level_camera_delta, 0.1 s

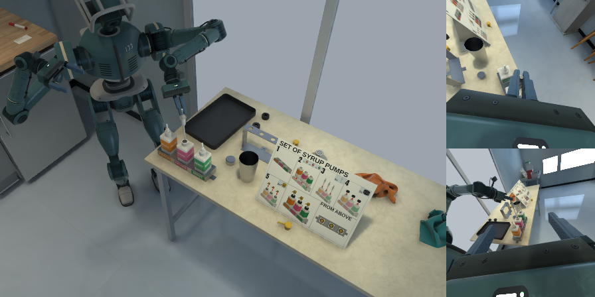R -583 976 1252, 93 23 -29, -31 3 -95, 110. L -152 1091 1201, 29 65 -70, -93 1 -37, 7. Base. Camera 1420, 1 74 68, 100 -1 0

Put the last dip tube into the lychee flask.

L501514501499500502499 B500500500
